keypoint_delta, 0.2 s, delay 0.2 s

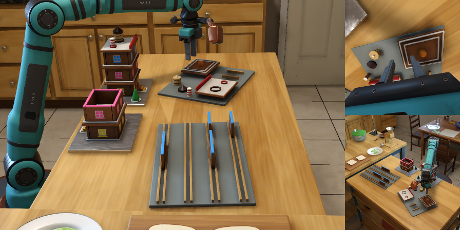R 45 634 1784, -1 100 -1, 46 1 89, 42. Base. Camera 1597, -2 45 89, 100 5 0

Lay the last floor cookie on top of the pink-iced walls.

R541521552501500501501499501 B500500500
